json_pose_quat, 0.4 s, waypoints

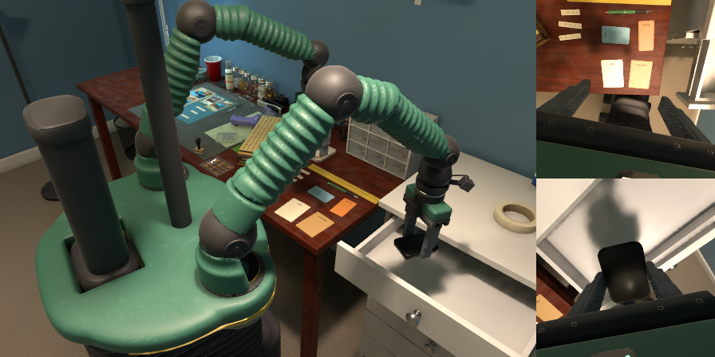R 515 -289 166, 0 0 -100, -25 -97 0, 63. L 479 101 268, 0 0 -100, 0 -100 0, 110. Base. Camera -161 -727 887, 41 70 -58, 85 -52 -2
{"right": {"position": [0.515, -0.289, 0.166], "rotation": [0.002, -0.992, 0.124, 0.001], "gripper": 0.063}, "left": {"position": [0.479, 0.101, 0.268], "rotation": [0.001, -1.000, 0.000, 0.001], "gripper": 0.110}, "base": [0.000, 0.000, 0.000]}

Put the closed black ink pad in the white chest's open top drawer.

{"right": {"position": [0.545, -0.331, 0.162], "rotation": [0.002, -0.995, -0.099, 0.001], "gripper": 0.053}}
